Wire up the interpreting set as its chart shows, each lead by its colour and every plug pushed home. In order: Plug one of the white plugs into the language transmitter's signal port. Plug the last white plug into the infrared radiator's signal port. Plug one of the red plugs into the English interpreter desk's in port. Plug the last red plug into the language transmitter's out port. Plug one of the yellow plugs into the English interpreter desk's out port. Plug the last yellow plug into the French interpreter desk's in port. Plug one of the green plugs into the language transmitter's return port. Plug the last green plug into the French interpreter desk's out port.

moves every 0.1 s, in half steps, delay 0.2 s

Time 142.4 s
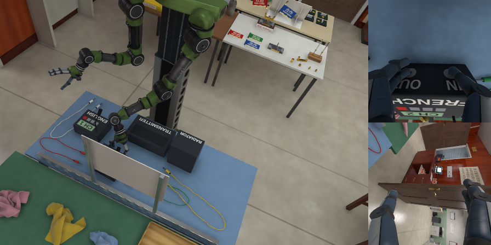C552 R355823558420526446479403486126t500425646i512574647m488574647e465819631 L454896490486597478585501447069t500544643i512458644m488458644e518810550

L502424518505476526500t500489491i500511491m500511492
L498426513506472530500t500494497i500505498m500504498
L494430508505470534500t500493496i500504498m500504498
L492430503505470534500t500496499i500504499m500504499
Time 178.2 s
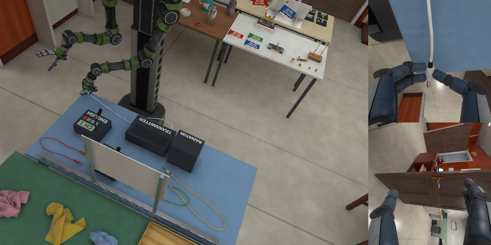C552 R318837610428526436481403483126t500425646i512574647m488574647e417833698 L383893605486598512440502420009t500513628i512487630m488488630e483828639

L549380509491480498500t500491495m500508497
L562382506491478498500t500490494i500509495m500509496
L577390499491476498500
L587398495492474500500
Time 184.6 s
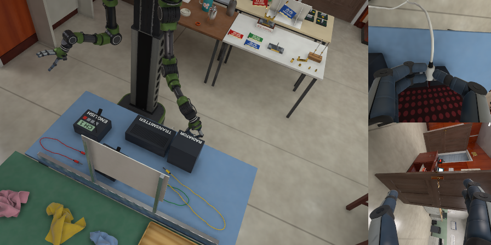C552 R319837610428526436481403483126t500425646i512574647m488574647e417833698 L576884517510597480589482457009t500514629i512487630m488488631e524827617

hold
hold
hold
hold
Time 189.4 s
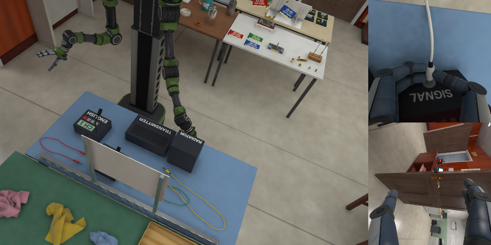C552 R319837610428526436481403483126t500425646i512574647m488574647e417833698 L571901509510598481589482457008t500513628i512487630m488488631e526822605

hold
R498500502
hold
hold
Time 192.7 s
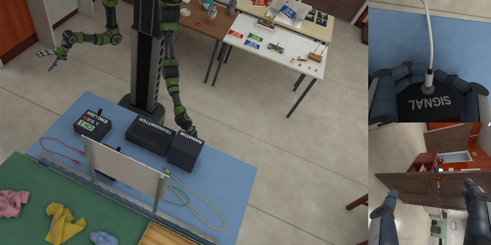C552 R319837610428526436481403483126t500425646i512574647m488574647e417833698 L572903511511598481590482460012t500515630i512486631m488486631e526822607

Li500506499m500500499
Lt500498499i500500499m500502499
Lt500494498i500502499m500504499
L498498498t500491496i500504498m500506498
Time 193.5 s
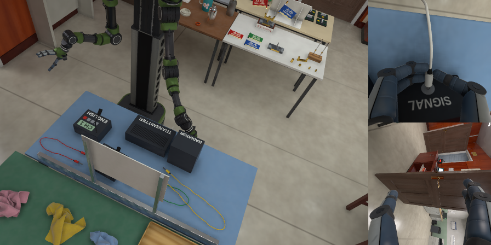C552 R319837610428526436481403483126t500425646i512574647m488574647e417833698 L572903511511598482590482460007t500513629i512491630m488487631e526822606

L483496465
L484494469
hold
hold
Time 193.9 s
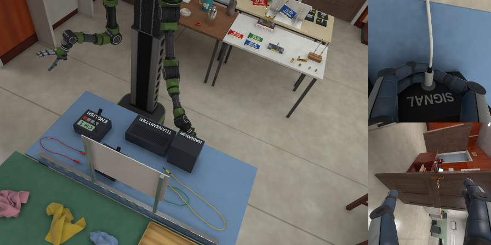C552 R319837610428526436481403483126t500425646i512574647m488574647e417833697 L571903507511598482590482460007t500513629i512491630m488487631e526819601

hold
L491492487
L494492491
L495492495
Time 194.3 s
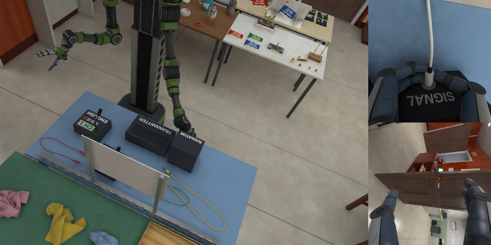C552 R319837611428526436481403483126t500425646i512574647m488574647e417833697 L571903507511598482590483460007t500513629i512491630m488487631e526819601

L498492500
hold
L496494501
hold
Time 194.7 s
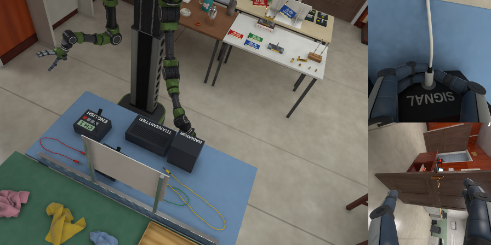C552 R319837610428526436481403483126t500425646i512574647m488574647e417833697 L571903507511598481590482459007t500513629i512491630m488487631e526820602

hold
Lt500494496i500504498m500505497
L496494499t500498499i500501499m500502499
Lt500501500i500499500m500499500
Lt500502500i500498500m500498500
Lt500503500i500497500m500497500
Lt500504500i500496500m500496500
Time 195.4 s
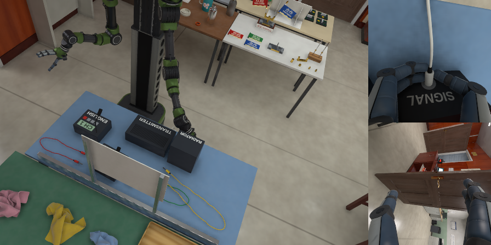C552 R319837610428526436481403483126t500425646i512574647m488574647e417833698 L571903507511598481590482460010t500515630i512490631m488485632e526820602

Lt500511499i500486499m500491499
Lt500508500i500485499
Li500490500m500494499
Li500497501m500496500
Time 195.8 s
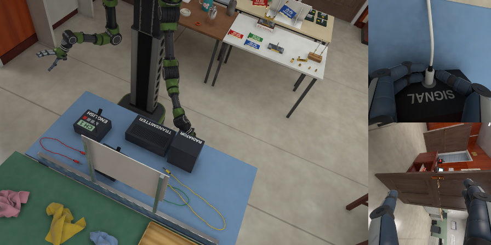C552 R319837610428526436481403483126t500425646i512574647m488574647e417833698 L570903507511598481590482460028t500524629i512478630m488478631e526820602

Li500501501
Lm500499500
Li500501500m500501500
hold
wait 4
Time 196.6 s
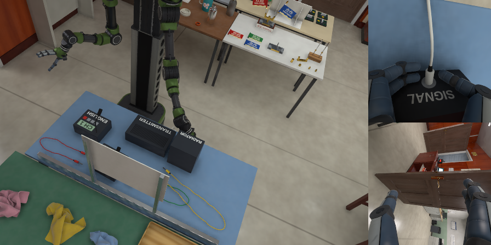C552 R319837610428526436481403483126t500425646i512574647m488574647e417833698 L570903507511598481590482460032t500525630i512476631m488476630e526820602

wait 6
Rt500508500i500492500m500492500 L501488504
R500496502498502498500t500512500i500488500m500488500 L502476508
R500494502495504497500t500511500i500489500m500489500 L505460513
R498492502493506497500t500510499i500490499m500490499 L505448517498500500500
R499490504491506496500t500511500i500489500m500489500 L503442524493494505500
R499490504489508496500t500511500i500489500m500489500 L497440529488488511500
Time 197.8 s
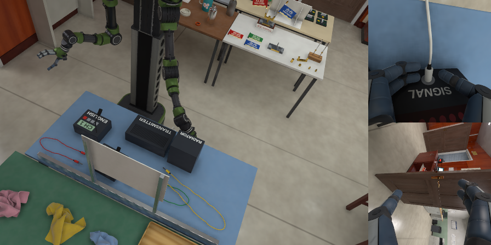C552 R319836610427526436480403485107t500437646i512561647m488561647e417833698 L571898508511598481590482460032t500525630i512476631m488476630e525822606

R498488502487508494500t500512500i500488500m500488500 L490446532481480516500
R500486502484510493500t500511497i500489496m500489496 L483452536476476521500
R500484502484510491500t500511492i500489491m500489491 L474458536472474526500
R500482502484510491500t500513486i500487485m500487485 L470462534471472528500
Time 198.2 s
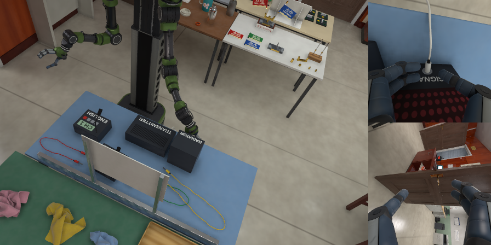C552 R319835610425523438476403492079t500451646i512547647m488547647e417833698 L570889513506596474594485468032t500525630i512476631m488476630e523827616

R498482502484512493500t500512487i500488488m500488488 L466464533473472528500
R498482502484512493500t500511492i500489493m500489493 L464464534473472530500
R500484502484512491500t500502499i500501500m500501500 L461464532475472529500
R500484502482510491500t500505497i500497498m500497498 L461464530476472531500
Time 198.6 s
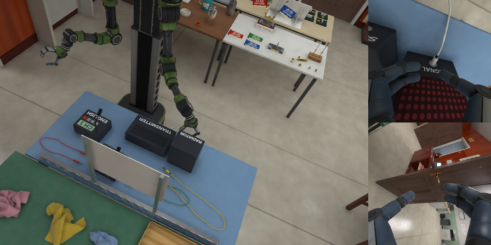C552 R319832610422521441471404503046t500467632i512531632m488531632e417833698 L565882518497591458599497486032t500525630i512476631m488476630e520830627

R500482502482512491500t500505499i500495499m500495499 L458466526475472531500
R498482502482512493500t500507496i500494497m500494497 L456466525476472533500
R498482502484512491500t500512495i500491497m500491497 L456466523478472533500
R498484502484510491500t500502500i500499500m500499500 L455466519478472533500
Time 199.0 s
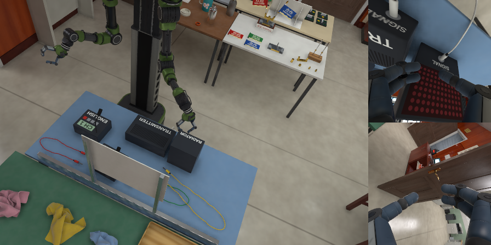C552 R319829610419520445467407515035t500473629i512526631m488526631e417833698 L557876522489582443599515503032t500525630i512476631m488476630e517832636

R500482502484510491500t500504499i500496499m500496499 L456466515480472532500
R500482502482510493500t500495503i500502502m500502502 L456466513480472534500
R500482502482512493500 L455464511480472534500
R500482502482512491500 L455464509483472536500
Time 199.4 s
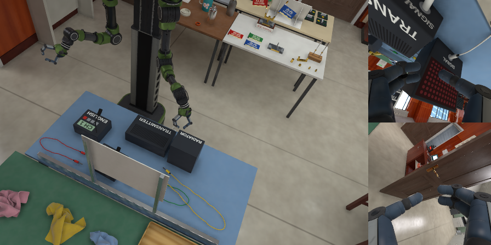C552 R318826611416519449463411527024t500480627i512521629m488521629e417833698 L549869525485571431592535516032t500525630i512476631m488476630e514833643

R500482502484512491500 L454464507483472536500
R500482502484510491500i500501500m500501500 L456462504483474536500
R498482502484510491500 L456462502483474536500
R498482502482510491500 L456460502484472536500
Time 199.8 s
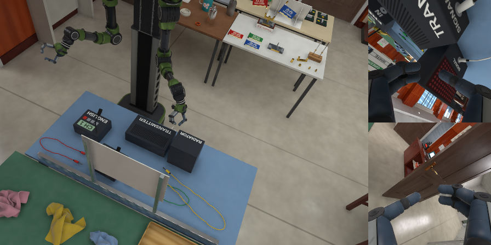C552 R318823611414518453461416538030t500476629i512523631m488523631e417833698 L541863526485559421578556527032t500525630i512476631m488476630e513833648

R498480502482512491500 L455458501484472536500
R500482502482512493500 L455458501485474538500
R500482502484512493500 L457458500485474538500
R499482504484510493500 L457456500485474538500
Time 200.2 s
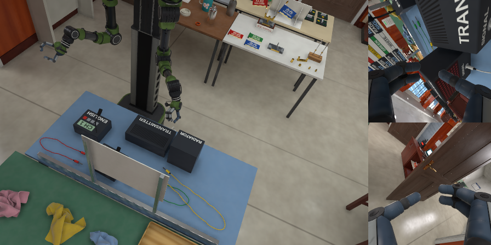C552 R318820611412519457460423549031t500475629i512524631m488524631e416833697 L533856526488548413559574532032t500525630i512476631m488476630e512833652

R499482504484510491500 L457456498485474538500
R499484504484510491500 L457456498485474538500
R500486502486508492500 L457454498485474538500
R500486502489508494500 L459454498487476537500
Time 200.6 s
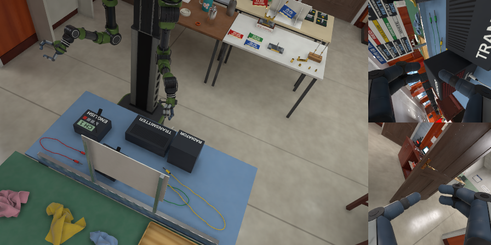C552 R318817611410519461460430559031t500475629i512524631m488524631e416833697 L526848525493537408535588533032t500525630i512476631m488476630e512833654

R500488502491506496500 L463458499488478535500
R500490502491504498500 L469464498490482531500
R500494502493504497500 L478472500492486524500
R501494504 L484480501495490515500
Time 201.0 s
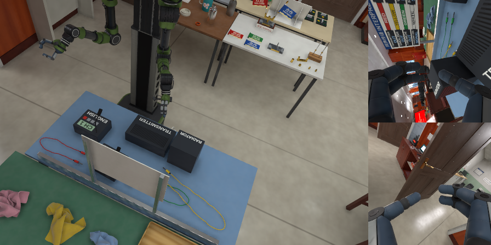C552 R317815611409520464460436565031t500475629i512524631m488524631e415833696 L519841525500529404510595529032t500525630i512476631m488476630e512833655

L492488502498496509500
hold
R500500502 L500498502498500502500
hold
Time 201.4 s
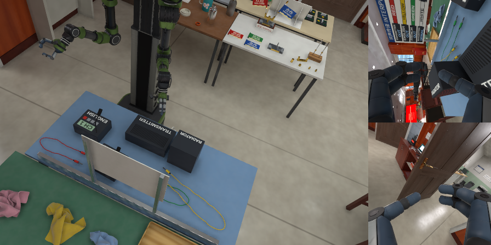C552 R317814611409520465460438567031t500475629i512524631m488524631e415833696 L516837524503527404500596527032t500525630i512476631m488476630e512833655

hold
L500498502
hold
hold
R499500504
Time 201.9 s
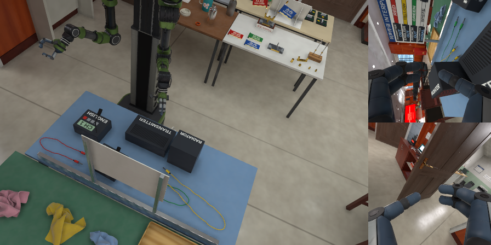C552 R317814611409520465460438567031t500475629i512524631m488524631e415833696 L516837524502526403499597526032t500525630i512476631m488476630e512833656

hold
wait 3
B502503501
B505509503
B509516505
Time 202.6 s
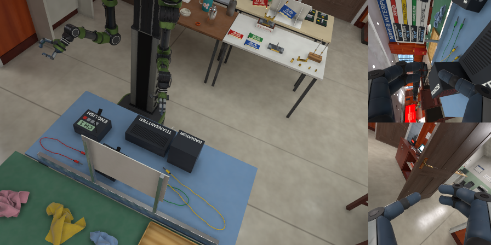C552 R317814611409520465460438567031t500475629i512524631m488524631e416833696 L516837524502526403499597526032t500525630i512476631m488476630e513833655

B513523506
B517529508
B521536510
R504498497 B524541512
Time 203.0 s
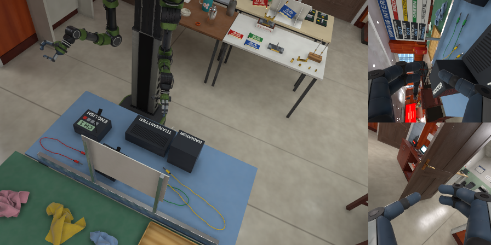C552 R323814603409520463459438567031t500475629i512524631m488524631e421833687 L523837519504526403499597526032t500525630i512476631m488476630e519833648

B526546513
B528550515
B531555516
B533558517
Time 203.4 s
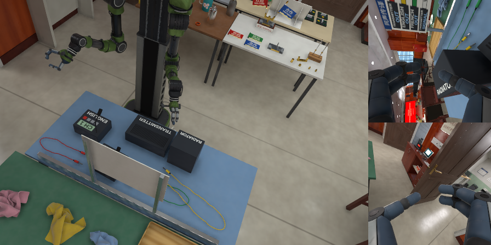C552 R338814581411520460457438565031t500475629i512524631m488524631e434833668 L541837504507526404498597526032t500525630i512476631m488476630e534833633

B534561518
B535564518
B537565519
B537565519
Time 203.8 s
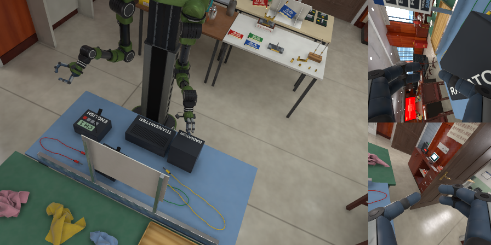C552 R361814552413520456454438563031t500475629i512524631m488524631e453833643 L568837486512526404497597526032t500525630i512476631m488476630e554833613

B537565519
B536565518
B535563518
B534561518
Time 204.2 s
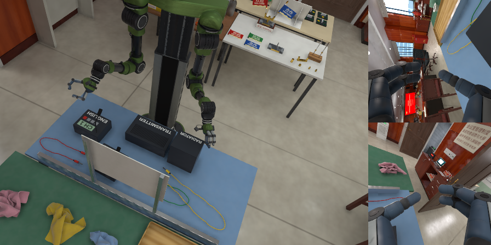C552 R388814521415520451450438560031t500475629i512524631m488524631e475833618 L598837466517526405495597526032t500525630i512476631m488476630e577833593

B533558517
B531554516
B528549514
B525545513
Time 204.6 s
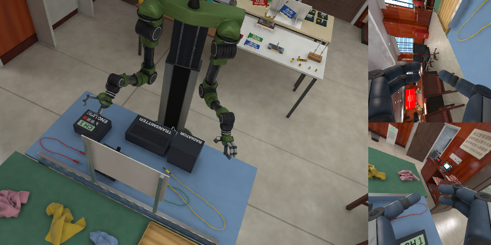C552 R415814495418520447448438558031t500475629i512524631m488524631e496833596 L628837450522526406494597525032t500525630i512476631m488476630e599833576

B522540512
B519534510
B516528508
B513521506
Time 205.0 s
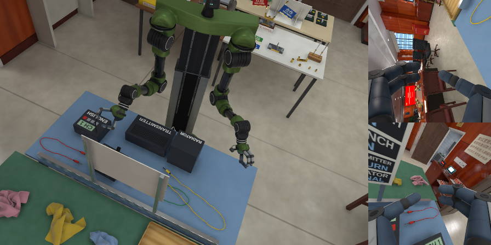C552 R435814476420520444445438556031t500475629i512524631m488524631e511833581 L649837440526526407493597525032t500525630i512476631m488476630e615833565

B509515504
B505508502
hold
hold
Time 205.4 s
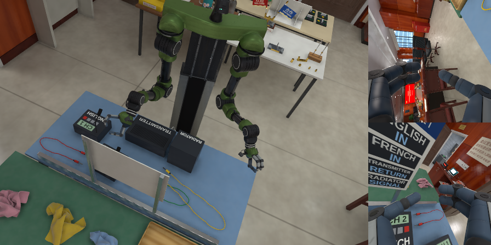C552 R444814468421520443445437555031t500475629i512524631m488524631e517833575 L659838435527526407492596525032t500525630i512476631m488476630e621833561

hold
hold
hold
hold
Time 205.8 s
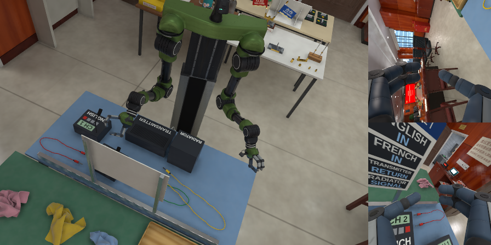C552 R443814468421520442444438555031t500475629i512524631m488524631e517833575 L658837435527526407493597525032t500525630i512476631m488476630e621833561

hold
hold
hold
hold
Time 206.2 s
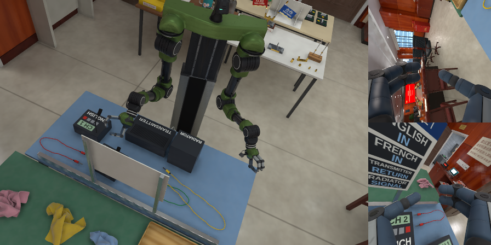C552 R444814468421520442444438555031t500475629i512524631m488524631e517833575 L659837435527526407493597525032t500525630i512476631m488476630e621833561

hold
hold
R496506504498504496500
R488516505499508490500
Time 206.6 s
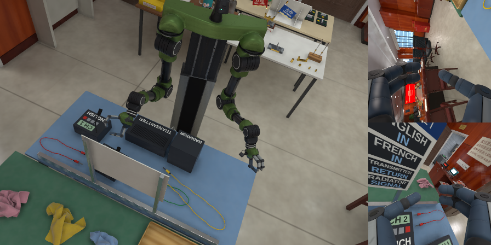C552 R444814468421520442444438555031t500475629i512524631m488524631e517833575 L658837435527526407493597525032t500525630i512476631m488476630e621833561

R475530508497516482500
R467540510496522474500
R461548513494528470500
R459552513494530468500
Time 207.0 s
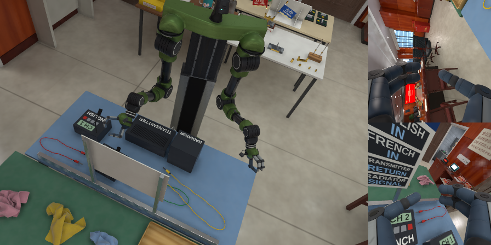C552 R440819469419527448443444560031t500475629i512524631m488524631e516833574 L658837435527526407493597525032t500525630i512476631m488476630e621833561

R459554513494532466500
R457554513494532466500
R457554513494532468500
R459554513494532468500
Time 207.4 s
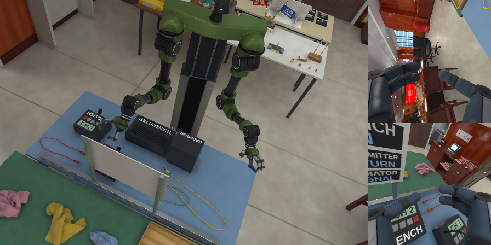C552 R433829471417542463446458573031t500475629i512524631m488524631e514833570 L658837435527526407493597525032t500525630i512476631m488476630e621833561

R459554513494532468500
R459554513492532465500
R459554513492532467500
R461554515494532468500
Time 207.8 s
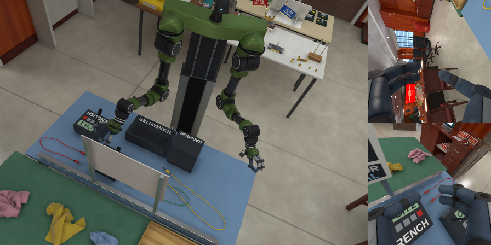C552 R425839473421557477454471584031t500475629i512524631m488524631e510833565 L658837435527526407493597525032t500525630i512476631m488476630e621833561

R461554513494532468500
R461554515494532468500
R459554513494532468500
R461554515494532468500
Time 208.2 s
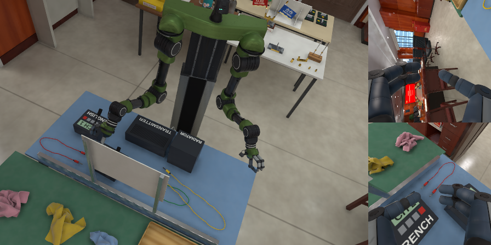C552 R418849476431572489467482593031t500475629i512524631m488524631e505832561 L658837435527526407493597525032t500525630i512476631m488476630e621833561

R461554513494532468500
R463554514494532468500
R463554516494532468500
R463554516492532467500
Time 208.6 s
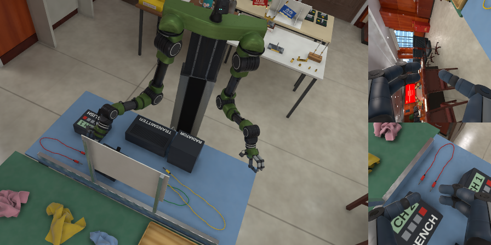C552 R412860478446584498483491598031t500475629i512524631m488524631e499831556 L658837435527526407493597525032t500525630i512476631m488476630e621833561

R463554516492532467500
R463556516494532468500
R465556516494532468500
R467558516494532470500
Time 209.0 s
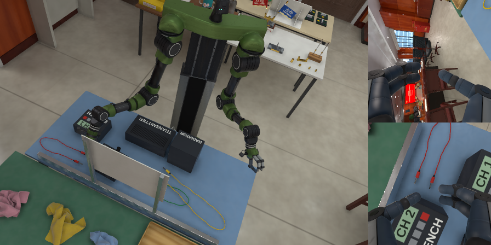C552 R405870481464593504501496600031t500475629i512524631m488524631e491828552 L658837435527526407493597525032t500525630i512476631m488476630e621833561

R469558516492532469500
R473558516492532469500
R473558518492532469500
R477558516492532469500
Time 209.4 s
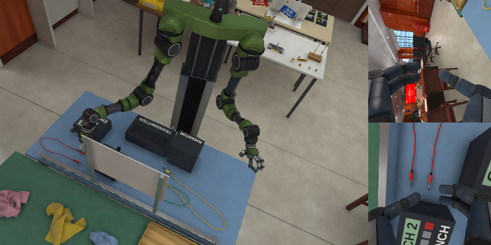C552 R400881483483598505520498598031t500475629i512524631m488524631e483825548 L658837435527526407493597525032t500525630i512476631m488476630e621833561

R481562517492530471500
R487562515492526475500
R493556512495518484500
R497542508496510494500
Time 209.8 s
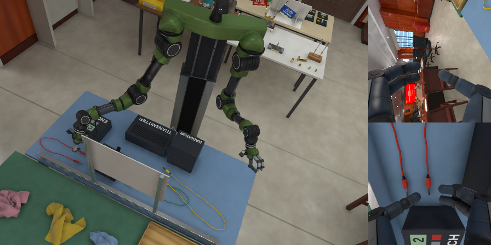C552 R396892486502600502537497593031t500475629i512524631m488524631e474821546 L658837435527526407493597525032t500525630i512476631m488476630e621833561

R500522504
hold
R502498502500500500500
hold
